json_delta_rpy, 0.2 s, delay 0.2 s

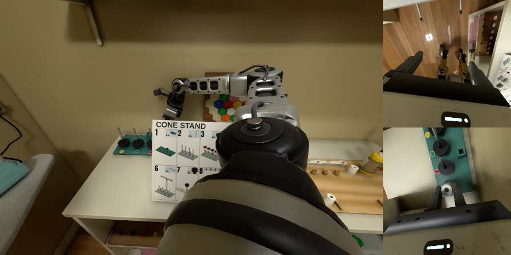R 417 -532 154, 40 15 -91, 35 -94 0, 26. L 339 147 309, 0 0 -100, 0 -100 0, 110. Base. Head -66 35. Camera 76 -80 535, 33 -74 -58, -91 -41 0

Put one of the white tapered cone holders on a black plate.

{"right": {"position": {"x": -0.4, "y": 0.0, "z": -27.4}, "grip": 0.00}}
